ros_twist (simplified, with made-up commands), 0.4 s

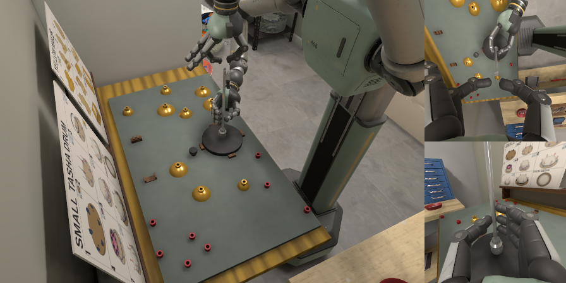R 449 -42 1007, 53 85 3, 85 -53 1, 6, tips 0 -14 145, 23 10 146, 0 9 146, -23 9 146. L 454 -35 1227, 0 0 -100, -98 17 0, 11, tips 0 16 129, 23 -100 131, 0 -13 131, -23 -100 131. Base. Camera 731 629 1680, -23 -63 -74, -94 34 0

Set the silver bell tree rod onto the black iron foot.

right_twist: {linear: {x: -0.025, y: -0.039, z: -0.002}, angular: {x: 0.00, y: 0.00, z: 0.00}}
right_gripper: {position: 0.011}
right_thumb: {thumb_x: 0.000, thumb_y: -0.010, thumb_z: 0.001}
right_index: {index_x: 0.000, index_y: 0.012, index_z: 0.000}
right_middle: {middle_x: 0.000, middle_y: 0.012, middle_z: 0.000}
right_ring: {ring_x: 0.000, ring_y: 0.011, ring_z: 0.000}
left_twist: {linear: {x: 0.000, y: 0.002, z: -0.083}, angular: {x: 0.00, y: 0.00, z: 0.00}}
left_gripper: {position: 0.011}
left_thumb: {thumb_x: 0.000, thumb_y: 0.000, thumb_z: 0.000}
left_index: {index_x: 0.000, index_y: 0.000, index_z: 0.000}
left_middle: {middle_x: 0.000, middle_y: 0.000, middle_z: 0.000}
left_ring: {ring_x: 0.000, ring_y: 0.000, ring_z: 0.000}
cmd_vel: {linear: {x: 0.000, y: 0.000}, angular: {z: 0.000}}
